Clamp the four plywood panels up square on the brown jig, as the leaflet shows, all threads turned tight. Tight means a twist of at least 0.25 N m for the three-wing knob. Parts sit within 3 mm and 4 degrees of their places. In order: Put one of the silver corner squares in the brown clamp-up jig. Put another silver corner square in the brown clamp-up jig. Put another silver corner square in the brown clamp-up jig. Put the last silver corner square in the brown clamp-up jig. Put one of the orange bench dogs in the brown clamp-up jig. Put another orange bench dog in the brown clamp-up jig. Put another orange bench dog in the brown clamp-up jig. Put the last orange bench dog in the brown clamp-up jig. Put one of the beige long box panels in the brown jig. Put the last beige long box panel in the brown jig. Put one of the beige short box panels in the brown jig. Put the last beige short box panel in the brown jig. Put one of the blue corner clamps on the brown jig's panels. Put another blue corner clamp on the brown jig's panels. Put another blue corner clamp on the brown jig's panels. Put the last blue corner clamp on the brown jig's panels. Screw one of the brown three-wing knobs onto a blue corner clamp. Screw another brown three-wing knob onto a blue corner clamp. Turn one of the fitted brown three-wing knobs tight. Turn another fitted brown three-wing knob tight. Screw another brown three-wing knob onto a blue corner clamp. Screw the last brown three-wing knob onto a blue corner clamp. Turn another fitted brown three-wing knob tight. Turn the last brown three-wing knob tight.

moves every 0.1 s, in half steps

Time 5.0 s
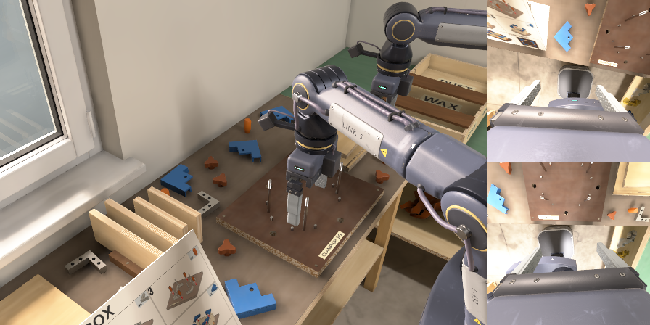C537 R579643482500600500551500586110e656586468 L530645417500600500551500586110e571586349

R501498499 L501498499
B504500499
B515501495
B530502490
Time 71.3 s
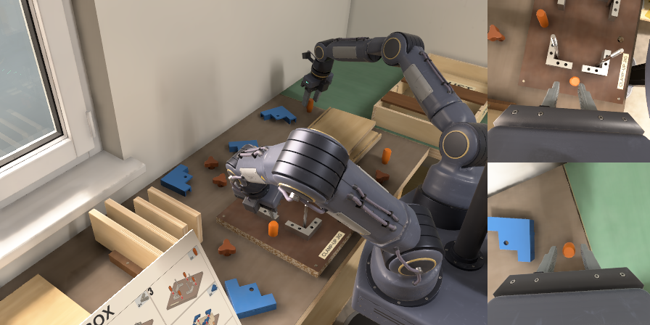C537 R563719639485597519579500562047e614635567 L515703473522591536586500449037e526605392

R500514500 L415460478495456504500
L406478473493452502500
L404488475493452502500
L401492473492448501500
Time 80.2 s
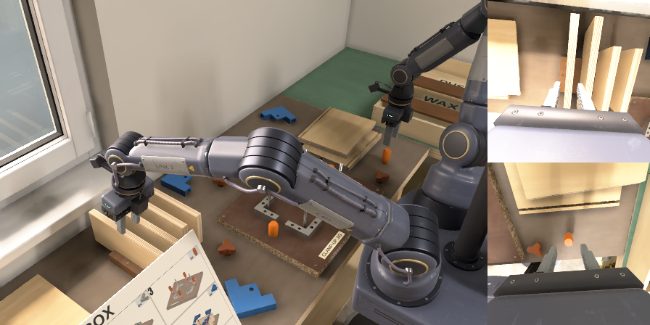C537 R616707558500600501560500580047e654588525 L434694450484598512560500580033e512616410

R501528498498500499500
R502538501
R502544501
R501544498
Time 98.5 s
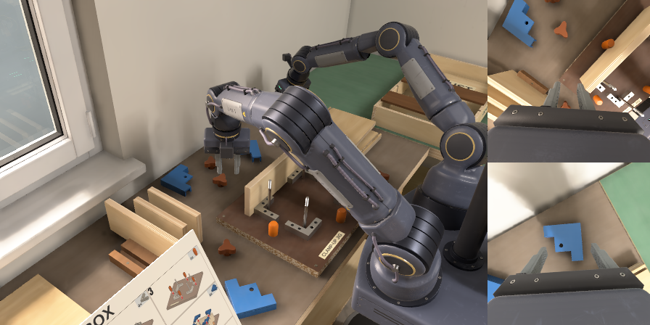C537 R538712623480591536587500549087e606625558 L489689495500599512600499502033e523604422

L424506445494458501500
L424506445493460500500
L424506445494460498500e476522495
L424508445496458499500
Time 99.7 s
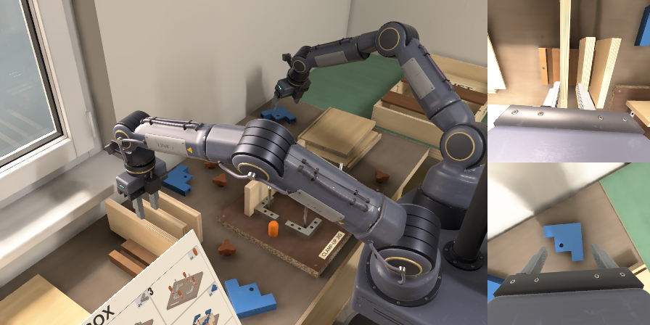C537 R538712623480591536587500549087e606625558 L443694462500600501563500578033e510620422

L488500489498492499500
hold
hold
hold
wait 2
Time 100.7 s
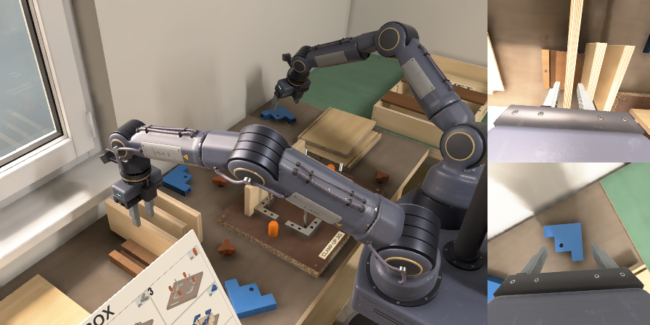C537 R538712623480591536587500549087e606625558 L441701461500600500560500580033e508624424

L502546501
L502544501
L500532500
L501520498
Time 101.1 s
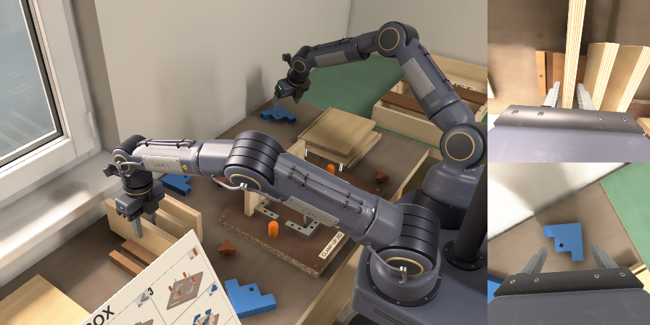C537 R538712623480591536587500549087e606625558 L441709462500600500560500580033e506628424

L501510498
hold
hold
L503496500500502500474
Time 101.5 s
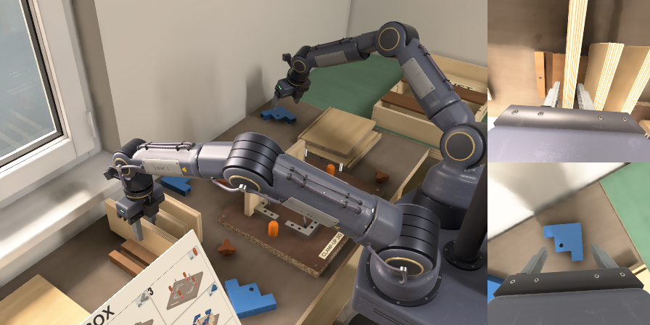C537 R538712623480591536587500549087e606625558 L440712462499600500560500580033e506628424

hold
L503498500
hold
hold
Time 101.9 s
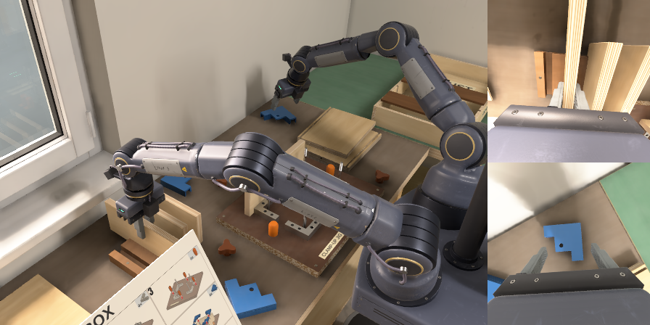C537 R538712623480591536587500549087e606625558 L441711462500600500561500579018e506628424

hold
L503496500
L503478500
L501456498
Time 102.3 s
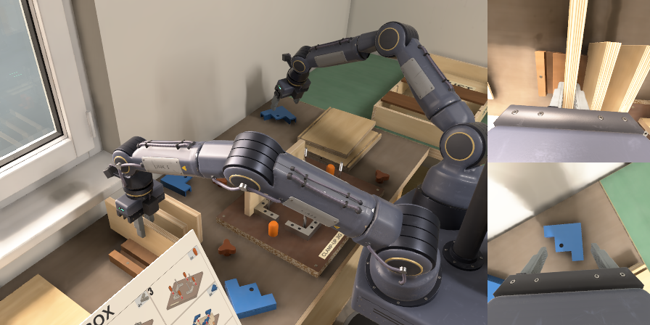C537 R538712623480591536587500549087e606625558 L441709462500600500561500579018e506627424

L501428498
L503410500
L502398501
L504402501
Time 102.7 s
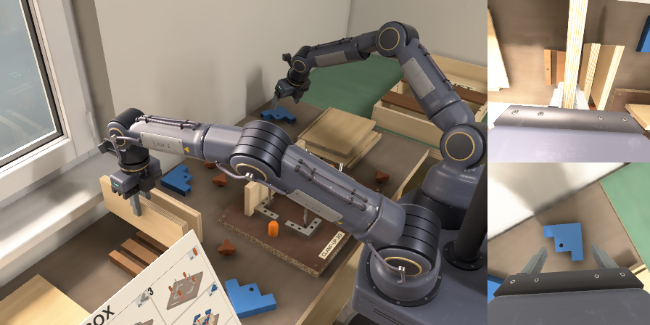C537 R538712623480591536587500549087e606624558 L441690462500600500561500579018e509622424

L516406502502504501500
L532414506500510500500
L555428510500520500500
L575448515500528500500e538448471
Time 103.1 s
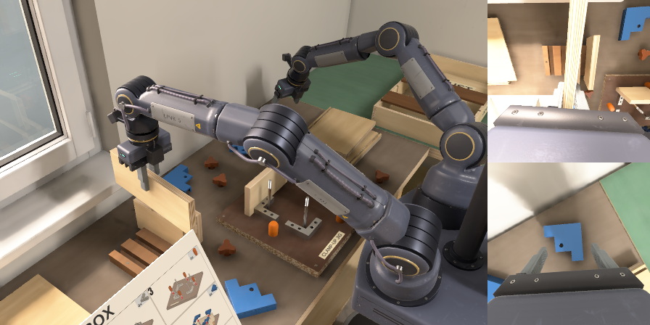C537 R538712623480591536587500549087e606624558 L447674463499600500568500574018e515613423

L587470516500530500500e542450466
L592484520500532500500
L596492521501534498500
L595492520501534498500
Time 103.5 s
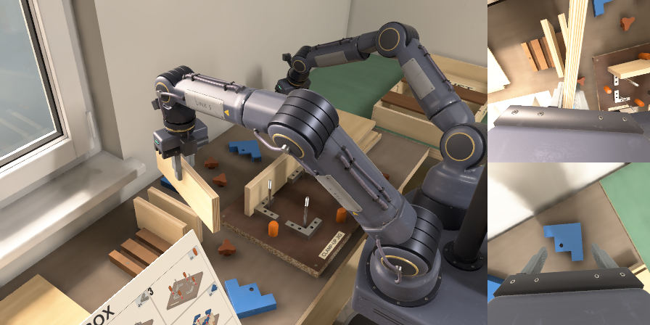C537 R538712623480591536587500549087e606625558 L469670468499600501585500552018e526602415

L595492520500534500500
L595492520498534499500
L593494521498534499500
L593494521500534500500
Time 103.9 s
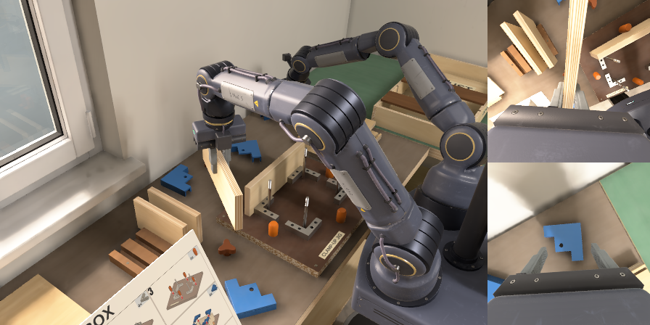C537 R538712623480591536587500549087e606625558 L490670473499600500596501528018e534595411

L595492520500534500500
L596492518501534498500
L593494518501534498500
L592494520500534500500
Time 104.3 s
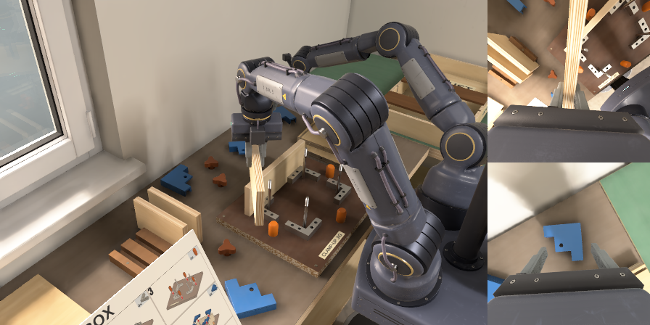C537 R538712623480591536587500549087e606625558 L511669477500600501600500502018e541591407

L592492520500532500500
L592492520500532500500
L593492518500534500500
L595494520498534499500
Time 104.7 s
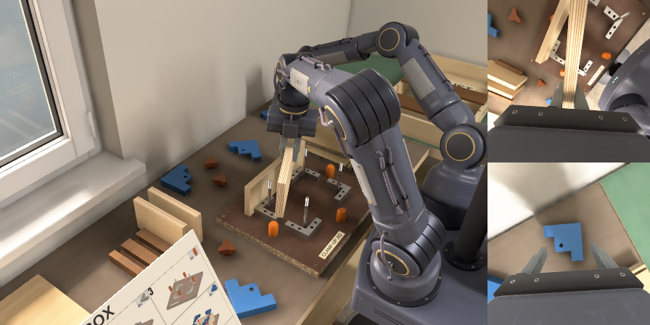C537 R538712623480591536587500549087e606625558 L531668482499600501597501476018e546589407

L593494518500534497500
L595496520501534498500
L592500520500534500500
L592510520500534500500
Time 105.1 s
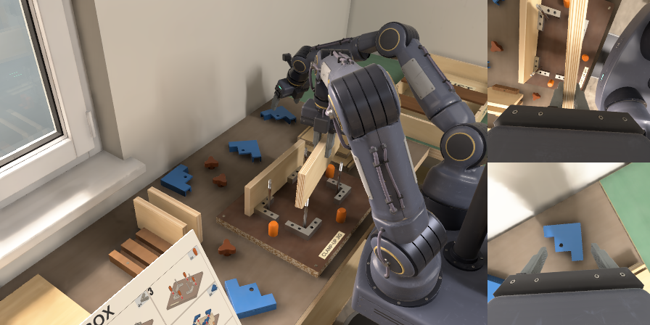C537 R538712623480591536587500549087e606625558 L549668486500600500589500455018e547588410

L580530516500528500500
L563554512500522500500
L538574505501514498500
L514582501
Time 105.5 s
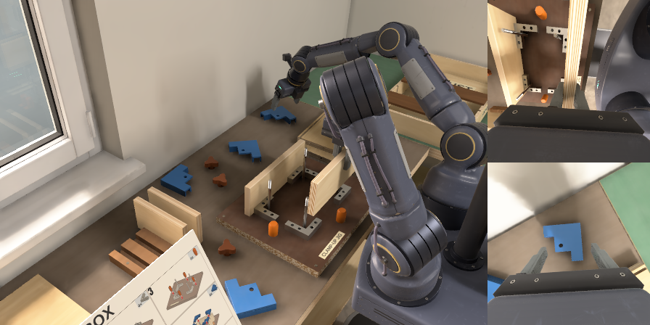C537 R538712623480591536587500549087e606625558 L563679490500600500580500440018e545589419

L504580498
L500566497500500500500e476518540
L500546497
L500530497
